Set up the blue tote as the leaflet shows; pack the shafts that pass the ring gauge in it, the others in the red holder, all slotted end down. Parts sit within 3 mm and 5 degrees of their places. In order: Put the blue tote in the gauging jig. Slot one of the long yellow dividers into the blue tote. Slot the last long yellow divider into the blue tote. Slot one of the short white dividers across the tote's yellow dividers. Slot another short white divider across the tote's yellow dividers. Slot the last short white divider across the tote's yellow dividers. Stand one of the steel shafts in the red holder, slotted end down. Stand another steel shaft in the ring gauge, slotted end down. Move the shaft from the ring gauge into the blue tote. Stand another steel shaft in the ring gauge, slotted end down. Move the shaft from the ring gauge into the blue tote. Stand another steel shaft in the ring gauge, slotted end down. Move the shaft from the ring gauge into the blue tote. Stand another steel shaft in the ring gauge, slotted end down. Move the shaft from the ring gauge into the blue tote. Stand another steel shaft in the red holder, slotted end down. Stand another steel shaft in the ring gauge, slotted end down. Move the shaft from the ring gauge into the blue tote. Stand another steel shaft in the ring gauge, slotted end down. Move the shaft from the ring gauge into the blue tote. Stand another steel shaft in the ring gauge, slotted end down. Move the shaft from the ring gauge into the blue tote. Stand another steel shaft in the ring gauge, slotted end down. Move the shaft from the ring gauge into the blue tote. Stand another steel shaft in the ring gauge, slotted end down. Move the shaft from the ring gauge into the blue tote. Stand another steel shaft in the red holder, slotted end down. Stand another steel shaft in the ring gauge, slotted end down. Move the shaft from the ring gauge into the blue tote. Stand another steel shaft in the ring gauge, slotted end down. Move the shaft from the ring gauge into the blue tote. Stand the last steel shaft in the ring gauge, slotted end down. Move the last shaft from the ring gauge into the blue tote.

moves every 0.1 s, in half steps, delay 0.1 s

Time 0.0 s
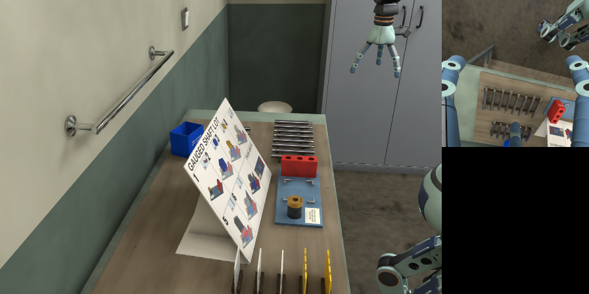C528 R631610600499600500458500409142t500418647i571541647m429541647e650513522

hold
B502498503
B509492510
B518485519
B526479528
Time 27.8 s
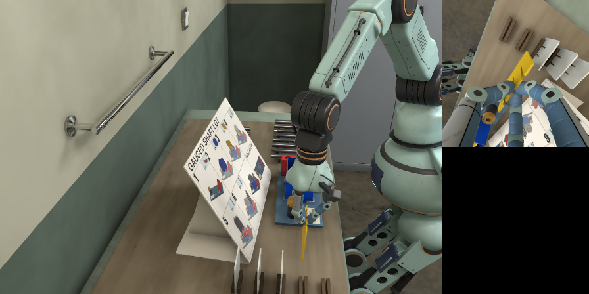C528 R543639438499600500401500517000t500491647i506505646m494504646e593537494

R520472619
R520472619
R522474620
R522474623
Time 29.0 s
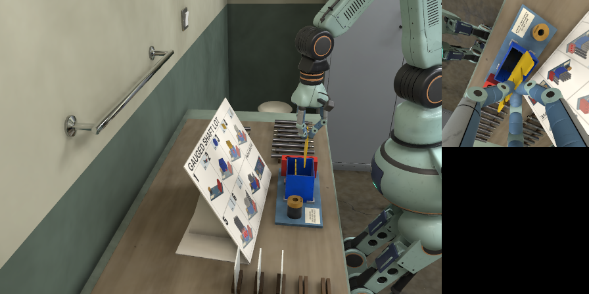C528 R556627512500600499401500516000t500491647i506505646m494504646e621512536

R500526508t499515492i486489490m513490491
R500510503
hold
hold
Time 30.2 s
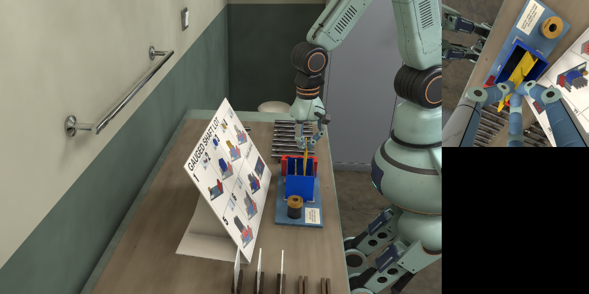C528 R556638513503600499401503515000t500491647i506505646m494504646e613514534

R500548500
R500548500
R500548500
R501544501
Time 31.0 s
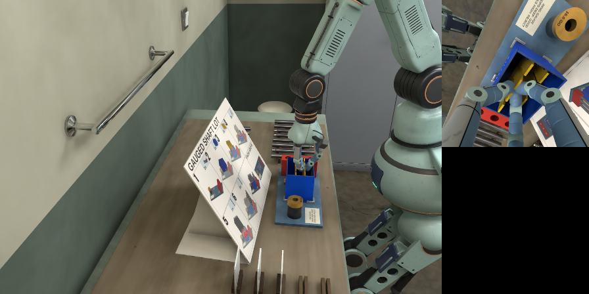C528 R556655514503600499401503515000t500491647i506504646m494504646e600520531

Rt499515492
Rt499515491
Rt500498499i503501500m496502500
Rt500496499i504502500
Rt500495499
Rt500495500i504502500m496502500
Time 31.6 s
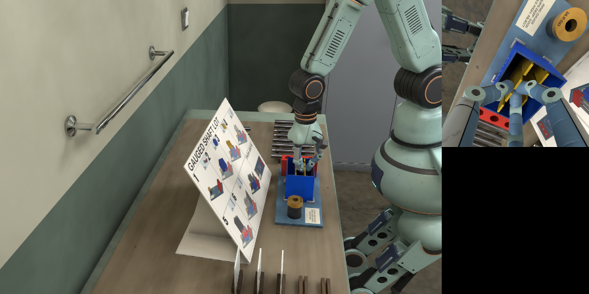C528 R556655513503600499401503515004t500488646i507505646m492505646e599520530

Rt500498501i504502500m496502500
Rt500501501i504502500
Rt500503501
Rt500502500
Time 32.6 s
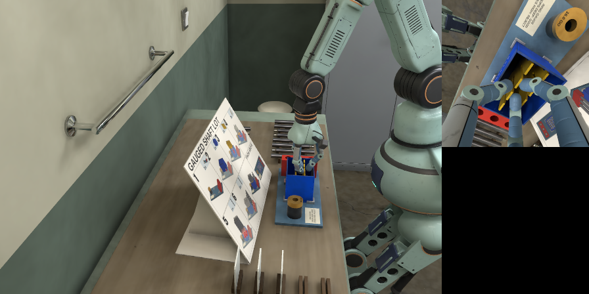C528 R556655514504600499401504515013t500487647i513508647m486508647e599520530

R493442476
R484448451
R473464422m499501500
R463480398500500500500
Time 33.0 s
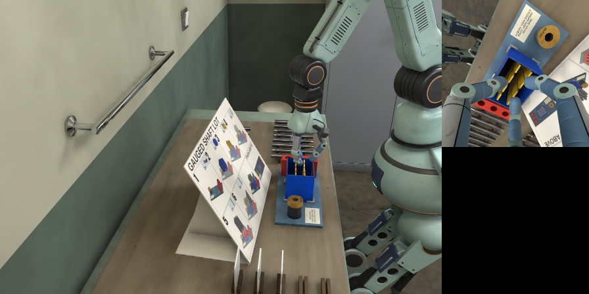C528 R554643506503600499401503515030t500477647i520512647m480511647e606517531

R462492386
R462496383500502503500
R463500384
R463500384
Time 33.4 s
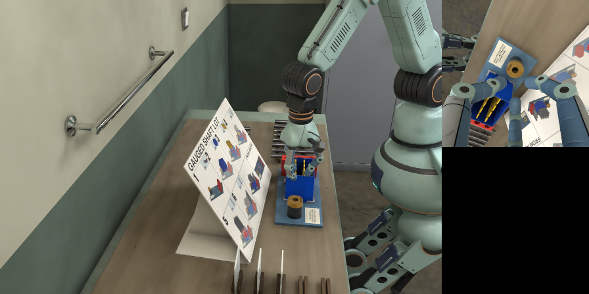C528 R546641481502600501401502515030t500477647i520512647m480511647e600521521

R464500383
R463500384497500503500
R463500384
R464500383
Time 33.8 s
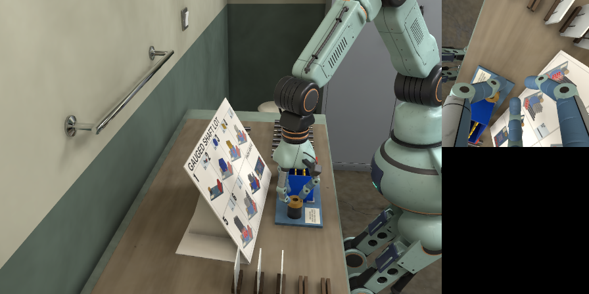C528 R538641456502600500401501515030t500477647i520512647m480511647e592530507

R464504383499500501500
R463510387500502503500
R469524401
R476538422
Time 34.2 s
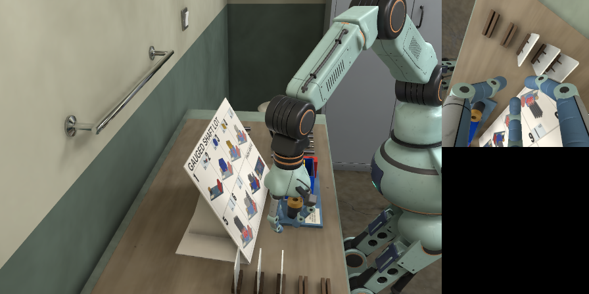C528 R531642431501600501401501516030t500477647i520512647m480511647e586545491

R486548455
R494548483
R497528497
R499510501
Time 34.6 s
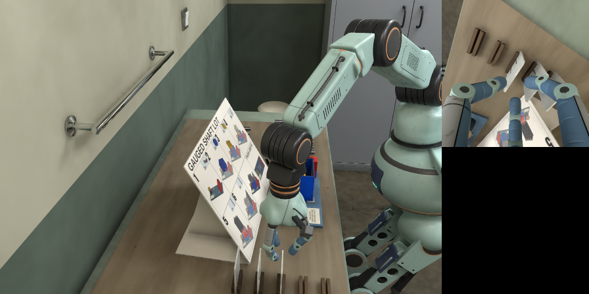C528 R528652422501600501401501516030t500477647i520512647m480511647e583557482

R500502500499500501500
R500500500
R500502500t500505500i495497500m505498500
R500512503
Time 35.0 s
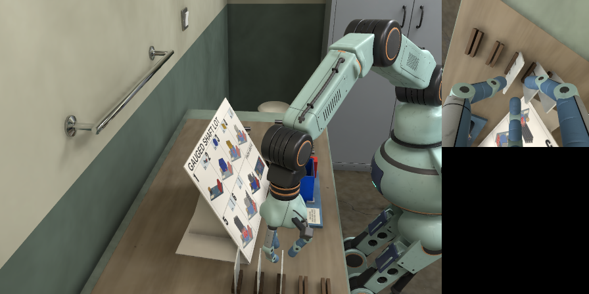C528 R528652422500600500401500516030t500477647i520512647m480511647e582557482

R500524503500502500500t500505500i495497500m505497500
R500530500t500505500i495497500m505497500
R500530500t500505500i495497500m505497500
R500522500t500505500i495497500m505497500
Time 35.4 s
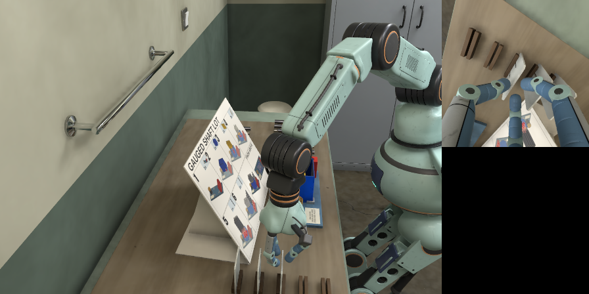C528 R528657422500600500401500517016t500484647i514508647m486508647e582559482

R500512500t500505500i494497500m505497500
Rt500505500i494497500m505497500
Rt500505500i494497500m505497500
Rt500500499i499499499m506496499
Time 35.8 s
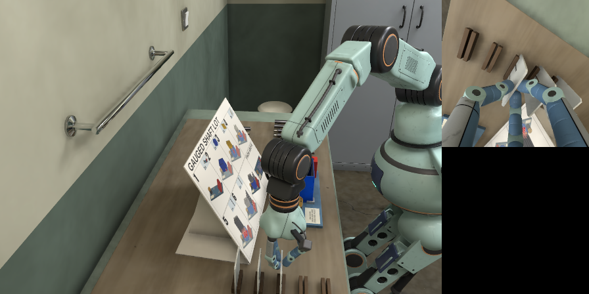C528 R528659422500600500401500517005t500489647i509506648m491506648e581560481

Rt500504498i495496497m505497497
Rt500509495i490492493m510493493
Rt500515492i484490489m513491489
Rt500515492i484489488m514490489
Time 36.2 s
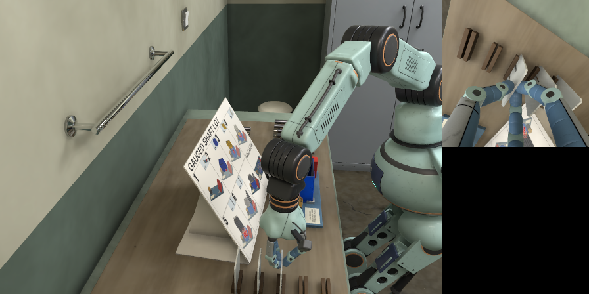C528 R528660422500600500401500517001t500490647i507504647m494505647e581560481

Ri484490489
Rt500513493i485490490
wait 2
R500496500
R500472500
R501446504500502500500
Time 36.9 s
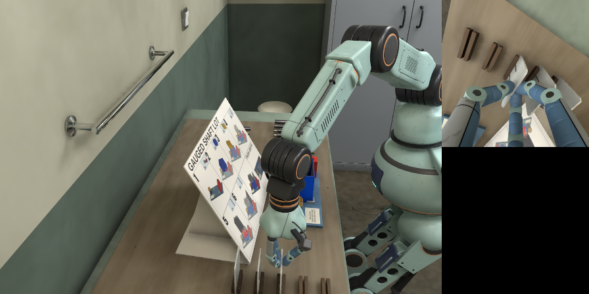C528 R528659423500600500401500517000t500491646i506504646m494504646e581560481

R506430520500512500500i486489490m513490491
R511426545500524500500
R521436581500540500500
R529450607500554500500
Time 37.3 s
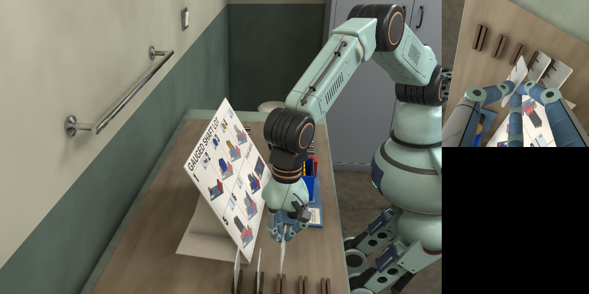C528 R530644429499600500405500530000t500490646i506504646m494504646e584550487

R533462617501558499500
R534468622501558499500
R534472622501556499500
R534474624501554499500t500514493i486488490m512489491
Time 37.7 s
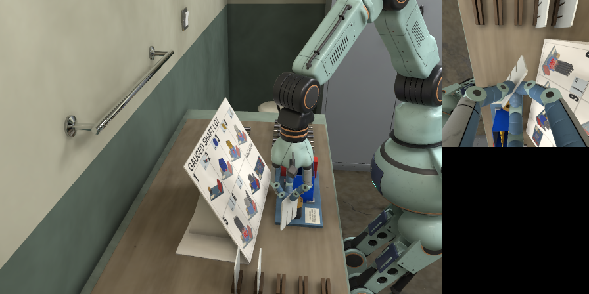C528 R537636455499600499426500567000t500490646i506504646m494504646e592531504

R534474624501552499500
R534472624501552499500
R534474624501552499500
R536474623501552499500
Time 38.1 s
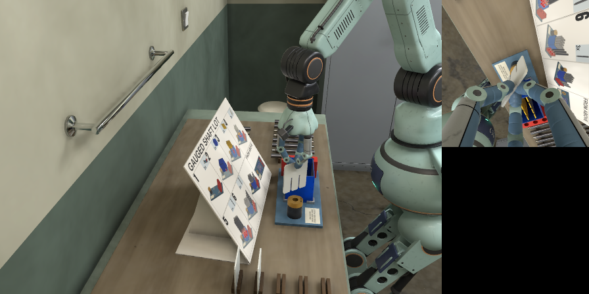C528 R544630482499600499458501591000t500490647i506504646m494504646e603520521

R534476624501554499500
R534480622501556499500
R531494613503554497500
R527510598504546499500t500515492i487488490m512489491
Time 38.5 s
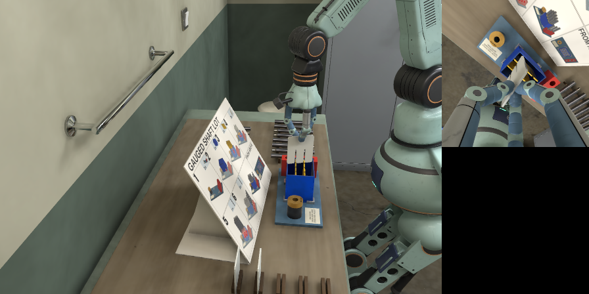C528 R552625509500600499497501600000t500490647i506504646m494504646e617513534

R517530562503530500500
R509540531503514500500
R501528510
R500510503
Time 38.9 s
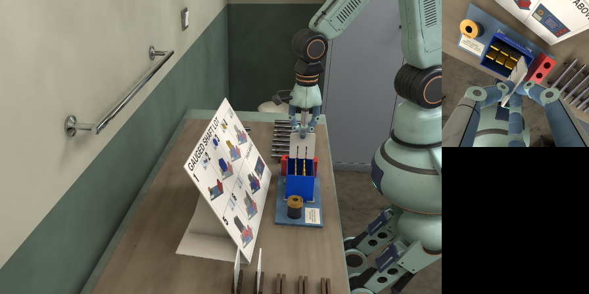C528 R555631520500600500516500599000t500490647i506504646m494504646e620512537

R500500500500500500500
hold
hold
R499512504
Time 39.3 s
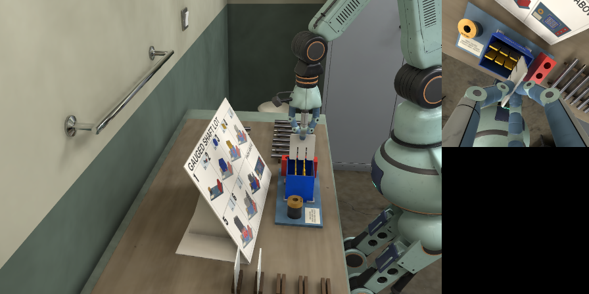C528 R555632520500600500516500599000t500490647i506504646m494504646e619512537

R500524506499498501500i488488490m511489491
R499528504
R501528501499500501500
R503532500
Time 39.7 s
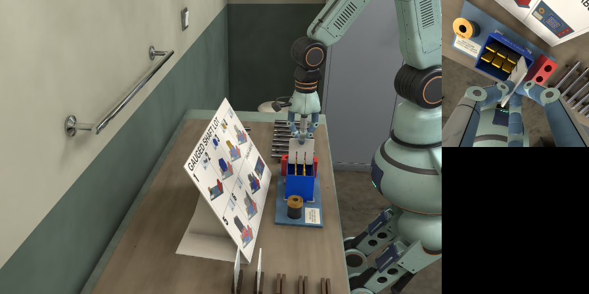C528 R555637521499600499515501599000t500490647i506504646m494504646e616513537

R500538500
R499540499
R500540500
R500540500
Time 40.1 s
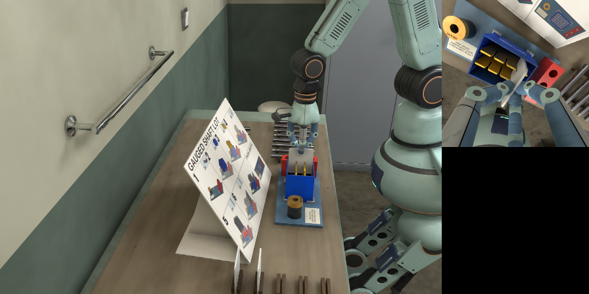C528 R555645521499600499516501599000t500490647i506504646m494504646e610515535

R501540501t500515491i489488491m510489492
R500530500
R500520500
hold
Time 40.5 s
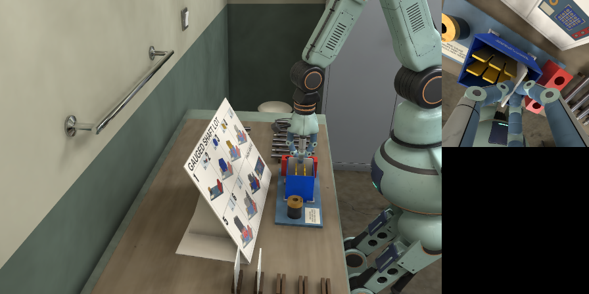C528 R555652521499600499516501599000t500490646i506504646m494504646e604518534

hold
hold
Rt500496499i504502500m496502500
hold
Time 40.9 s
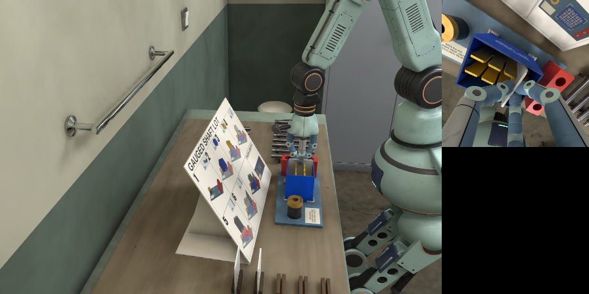C528 R555653521499600499516501599000t500490646i506504646m494504646e603518534

Rt500495499
Rt500495499i504502500m496502500
Rt500495500
Rt500498501m498501500
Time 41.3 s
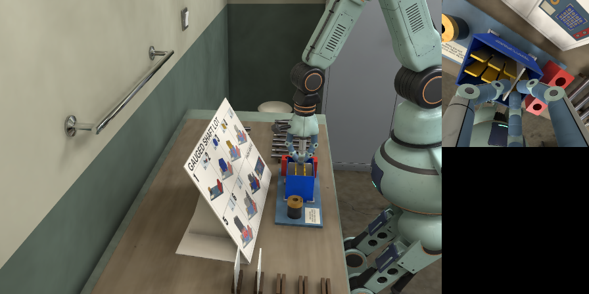C528 R555653521499600499516501599010t500484645i510506646m490506646e603518534

Ri501501501
Rm499501502
Ri500500501m500500501
Ri500500501m500500501
R500502500i500500501m499501501
hold
R500498500
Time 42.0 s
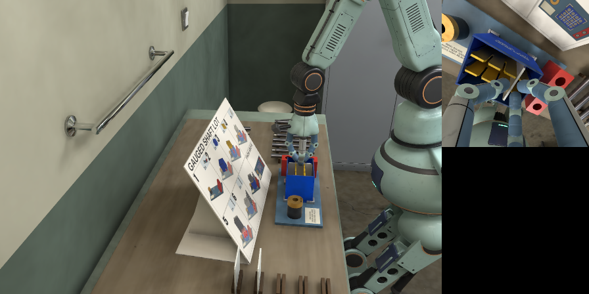C528 R555653521499600499516501599011t500482646i510506647m490506646e603518534

R499476499m499500500
R497452494500496500500t500498500i504502500m497502500
R489444472500484500500t500494500i510505499m492505499
R476448442500472500500t500495500m492505500
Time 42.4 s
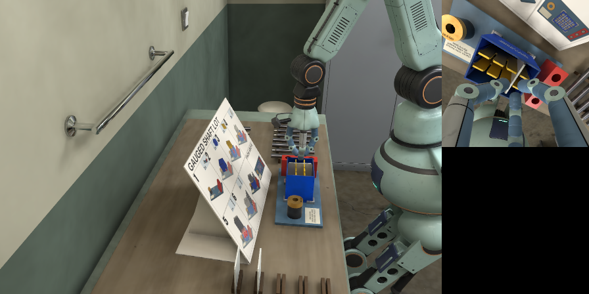C528 R555646520499600499513501599015t500481646i511507647m488507646e607516535

R462466411501458499500i507504500
R452484390501450499500
R447496380500446500500
R450500380499446501500
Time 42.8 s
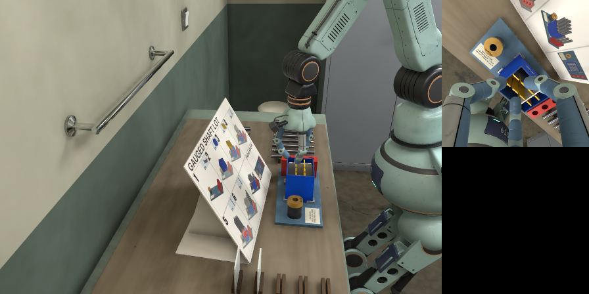C528 R546639500499600500481500598029t500477646i519511646m481511646e606517529

R452502378500446500500
R450502380500448500500
R449502379497448500500
R450502380497448500500
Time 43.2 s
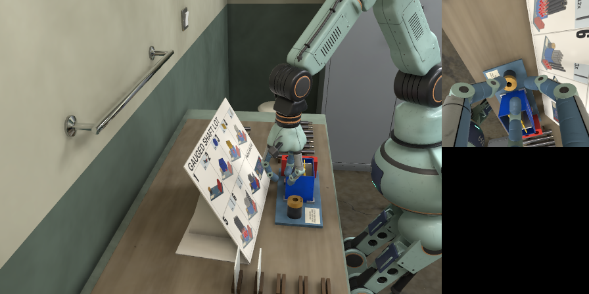C528 R535640473500600501444499583029t500477646i520511647m480512646e595525516

R450504380499446501500
R450506380499446501500
R450508380500444500500
R450512383500444500500
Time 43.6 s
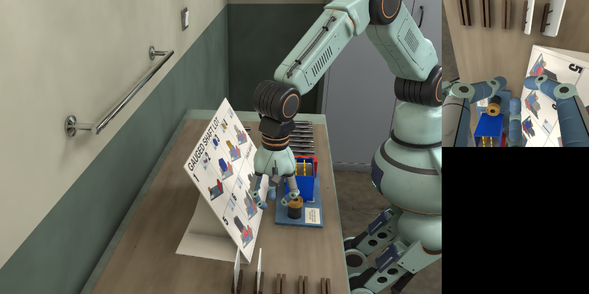C528 R525640447500600500415500553029t500477646i520511647m480512646e586539501

R456526394499448501500
R463540412499454501500
R477550446499472501500
R490550479497488500500
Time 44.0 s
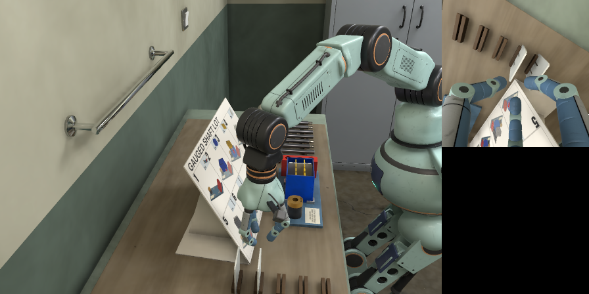C528 R516647426500600501402500519029t500477646i520511647m480512646e578561485

R496532496
R499510501499500501500
hold
R500500500
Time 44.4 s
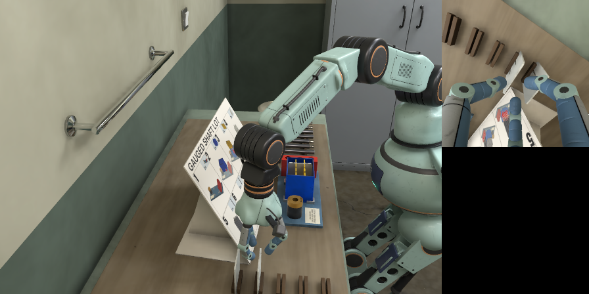C528 R516652424500600500401500516029t500477646i520511647m480512646e577567482

R500502500t500504500i496497500m504498500
R500512500
R501524501500502500500t500504500i496497500m504498500
R501532501t500504500i495498500m504497500
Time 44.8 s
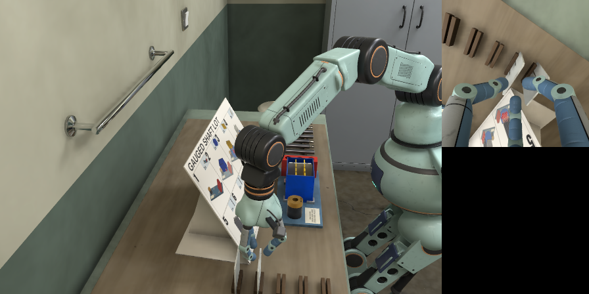C528 R516654424500600500401500516022t500481646i517509647m483510646e577567482

R500530500t500504500i495498500m504497500
R500520500t500504500i495498500m504497500
R500510500t500504500i495497500m504498500
R500504500t500504500i495497500m504498500
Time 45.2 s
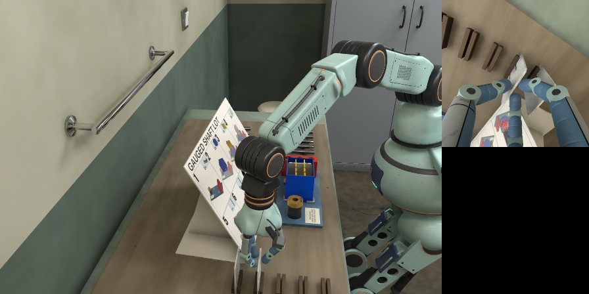C528 R516659425500600500401500517012t500485646i512507647m488507647e576569482

Rt500504500i495497500m504498500
Rt500504500i495497499m504497500
Rt500499500i499499499m505497500
Rt500499500m505497500
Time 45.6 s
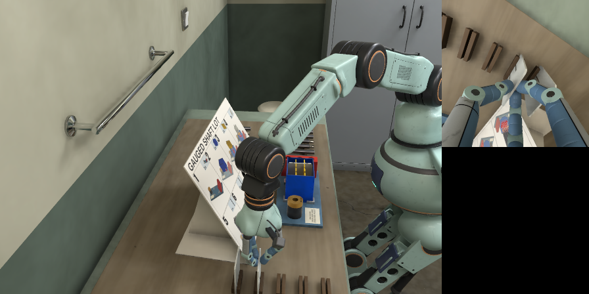C528 R516659424500600500401500517004t500489647i507505647m491505647e576569482

Rt500503499i497497498m503498498
Rt500509497i490494495m508495494
Rt500514494i484491491m514492490
Rt500514493i483490489m516491489
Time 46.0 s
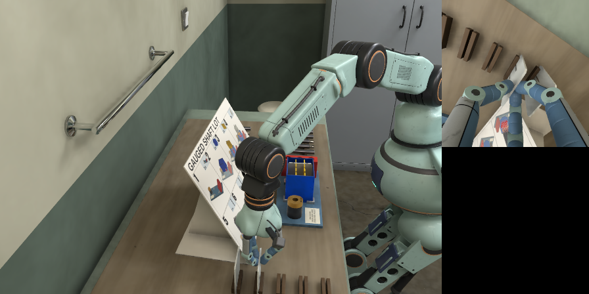C528 R516659424500600500401500517001t500489647i506504646m493504647e576569482

hold
Rt500513493
R500496500
R500474500
R500448503500502500500
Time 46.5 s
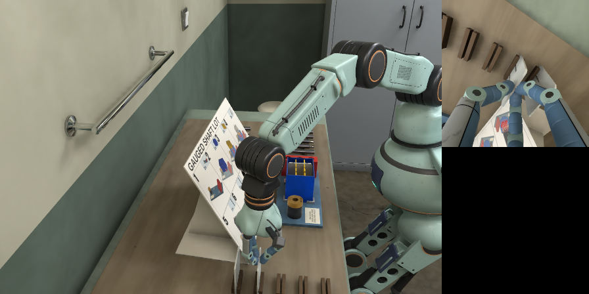C528 R516659425500600500401500517000t500490647i505504646m494504646e576569482

R507430518500512500500
R517428540500524500500
R528436571500540500500
R540448596500554500500
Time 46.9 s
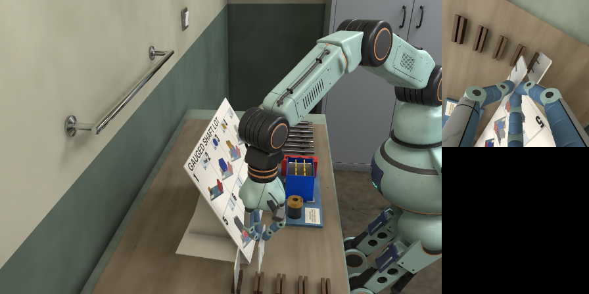C528 R518644430499600500404500530000t500490647i505504646m494504646e579558486

R547460612501560499500
R550468614501562499500
R548472613501558499500
R550472614500556497500
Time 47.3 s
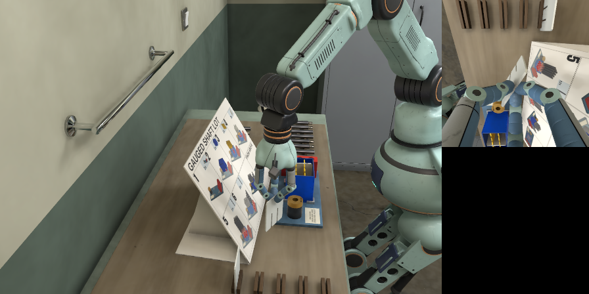C528 R528636454499600500427500568000t500490647i505504646m494504646e587536502

R550472617500554497500
R548474616501552499500
R547474614501552499500
R548474616501552499500
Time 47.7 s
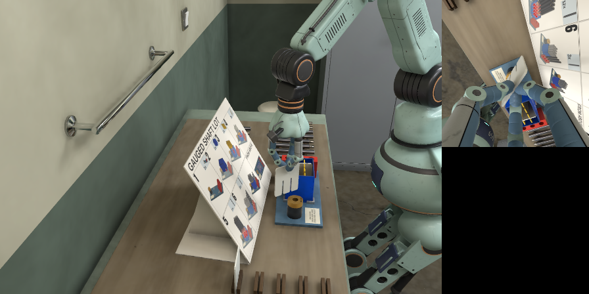C528 R539630479499600499459501591000t500490647i505504646m494504646e599522519

R548476616503554497500
R548480613503554497500
R543494602501550499500
R537510588503544500500
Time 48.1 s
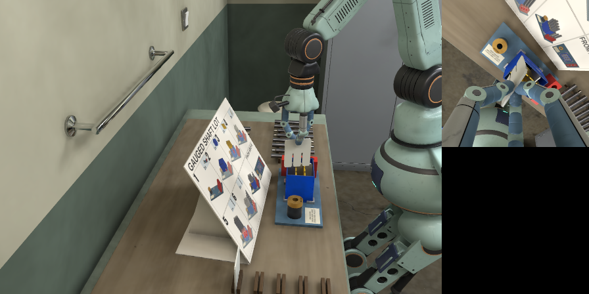C528 R549625504500600499498501600000t500490647i505504646m494504646e614514532

R524528555503528500500
R510538527501514499500
R501528507
hold
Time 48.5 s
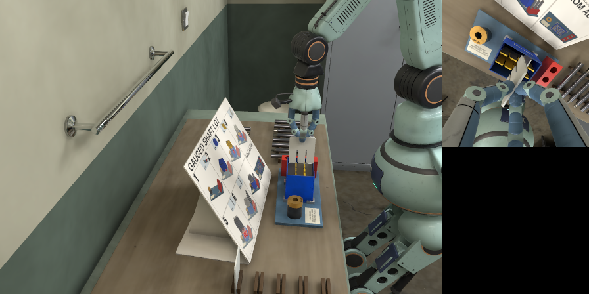C528 R554631514500600499517501599000t500490647i505504646m494504646e618512536

hold
hold
R500508503
R499516504501500499500
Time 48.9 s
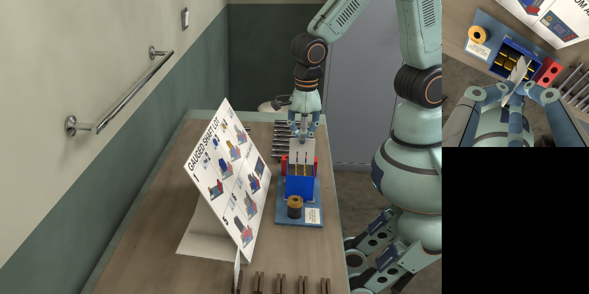C528 R554632514500600500516500599000t500490647i505504646m494504646e617513535

R500522503
R500526500
R500534500
R500540500
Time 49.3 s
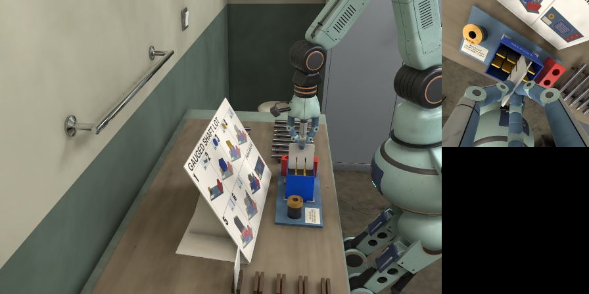C528 R554637515501600500516499599000t500490647i505504646m494504646e613514535

R500544500
R500544500
R500544500
R500542500
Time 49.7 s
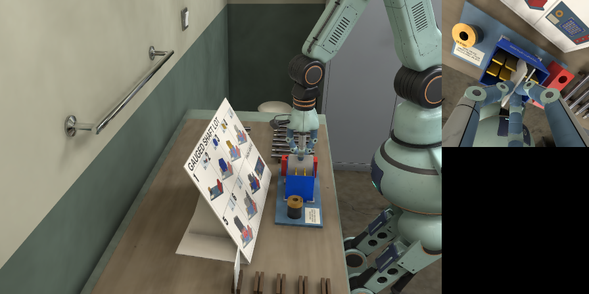C528 R554647515501600500516499599000t500490647i505504646m494504646e607516533

R500532500
R500520500
hold
R500502500
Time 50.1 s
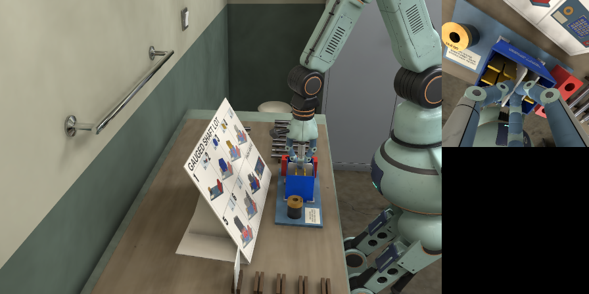C528 R554653515501600501516499599000t500490647i505504646m494504646e601519531

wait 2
Rt500495499i504501500m496502500
hold
Rt500495499
Rt500495499i504502500m496502500
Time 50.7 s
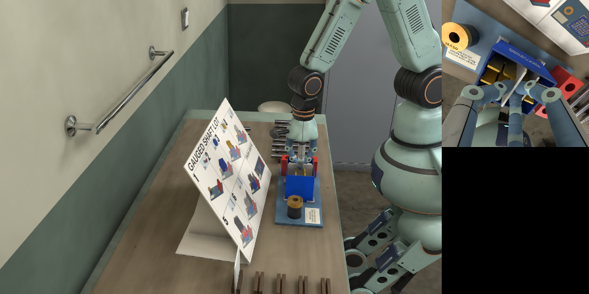C528 R554653515501600501516499599005t500487646i507505646m492505646e601519531

Rt500496501i504501500
Rt500498501i504501500
Rt500500501i506502501m498501501
Ri507503502m498501502
